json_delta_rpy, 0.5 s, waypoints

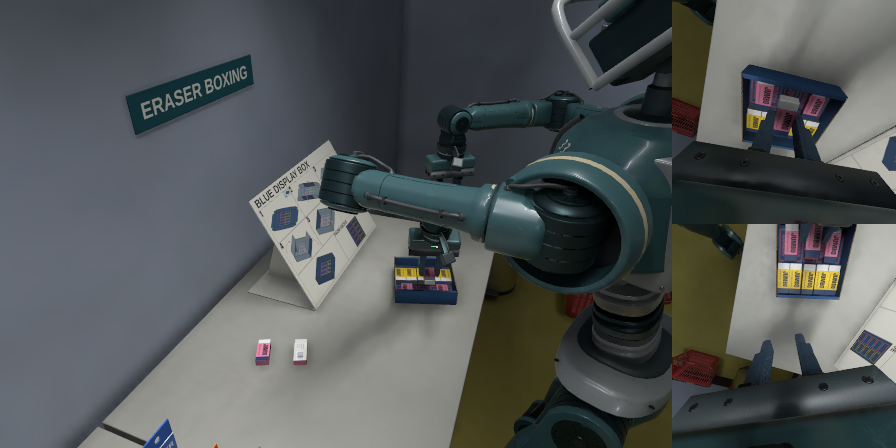R 441 -148 182, 0 1 -100, 58 82 1, 32. L 380 -3 73, 16 -17 -97, 77 64 1, 25. Base. Camera -111 785 728, 62 -61 -50, -71 -70 -3

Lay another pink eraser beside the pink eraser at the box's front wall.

{"right": {"position": {"x": -0.3, "y": 0.6, "z": -0.3}}, "left": {"position": {"x": -1.7, "y": -3.6, "z": -6.1}, "rotation": {"roll": -0.5, "pitch": -0.1, "yaw": -0.3}, "grip": 0.19}, "base": {"forward": 0.0, "left": -0.1, "turn_left": 0.0}}
